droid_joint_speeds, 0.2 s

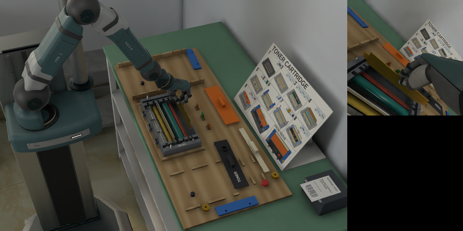R joints -92 31 121 -11 1, 27 526 134, -1 3 -100, -2 100 3, 0, tips 15 41 124, 24 51 125, 7 51 124. Torso joints 721. Base. Camera 1272 57 1386, -67 24 -71, 34 94 0

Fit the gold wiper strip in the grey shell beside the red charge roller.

[-0.04, 0.00, 0.00, 0.00, 0.02, 1.00, 0.000, 0.000, 0.000, 0.000, 0.000, 0.000, 0.000, 0.000, 0.000, 0.000, 0.035, 0.000, -0.01]
